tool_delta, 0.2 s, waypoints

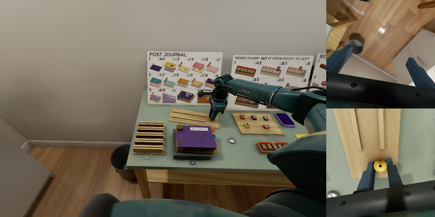R 260 520 516, 0 100 1, 4 -1 100, 23. L -414 126 64, 0 100 0, -93 0 -37, 110. Base. Head -22 42. Camera 540, 0 67 74, 100 0 0

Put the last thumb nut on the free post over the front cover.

R506494471500500492477 B500500500
